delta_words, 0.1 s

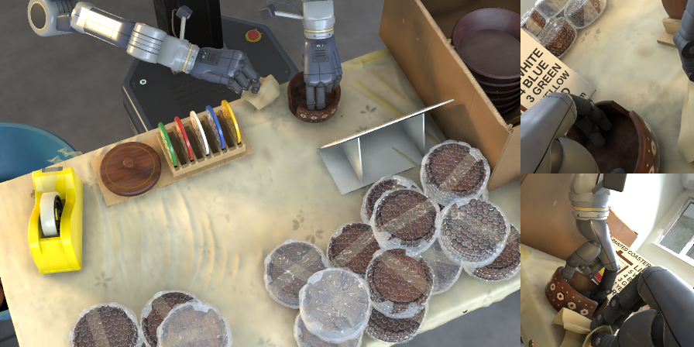R -37 1353 1007, 59 79 -12, 76 -60 -24, 0, tips 16 35 125, 23 45 124, 6 46 125, -10 43 55, -22 42 50. L 84 1384 1005, 0 100 0, -7 0 100, 40, tips 15 -24 124, 21 -87 125, 4 -71 125, -10 -37 59, -21 -37 55. Camera 1408, -2 86 51, 100 2 0

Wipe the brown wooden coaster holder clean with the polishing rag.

R right 0t501517495i498495498m499493496r500500500l500500500 L down 1 tipaway 0 open 32t501522500i500492499m500488501r500500501l501500500
